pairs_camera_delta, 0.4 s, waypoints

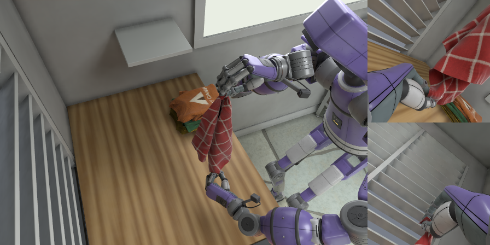R 99 -77 679, -82 54 21, -47 -42 -78, 0, tips 17 39 123, 21 52 124, 4 45 125, -12 47 121. L 119 174 993, 7 -60 80, 100 9 -1, 0, tips 15 -39 125, 22 -50 126, 5 -47 126, -12 -47 122. Base. Camera 1823, 0 -62 -78

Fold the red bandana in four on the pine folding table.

R: position x=+0 y=+0 z=+0 thumb thumb_x=+0 thumb_y=+12 thumb_z=-4 index index_x=-1 index_y=-7 index_z=-3 middle middle_x=+0 middle_y=-3 middle_z=-2 ring ring_x=+0 ring_y=+0 ring_z=+0 | L: position x=+9 y=+4 z=-32 rotation rx=-4.6 ry=-2.8 rz=+2.2 thumb thumb_x=+1 thumb_y=-18 thumb_z=-6 index index_x=-2 index_y=+11 index_z=-4 middle middle_x=+0 middle_y=+5 middle_z=-3 ring ring_x=+0 ring_y=+0 ring_z=+0 | base forward=+0 left=+0 turn_left=+0.0
